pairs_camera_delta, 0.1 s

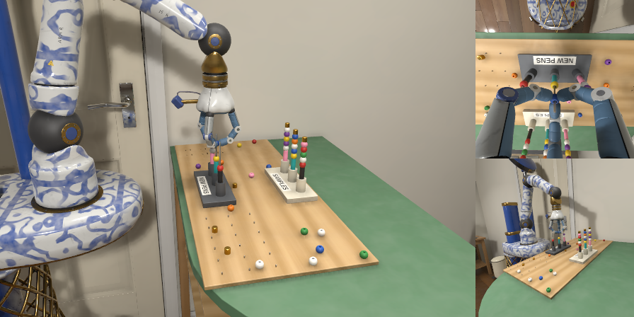R -54 -31 933, -1 93 36, 29 -35 89, 10, tips 0 -13 132, 11 6 132, -12 7 133. Base. Camera 446, 1 -93 -37

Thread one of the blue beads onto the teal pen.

position x=+0 y=+20 z=+8 rotation rx=+0.0 ry=+0.1 rz=-0.1 grip=-10 thumb thumb_x=+0 thumb_y=+3 thumb_z=-2 index index_x=-4 index_y=-1 index_z=-2 middle middle_x=+5 middle_y=-3 middle_z=-3 | base forward=+0 left=+0 turn_left=+0.0
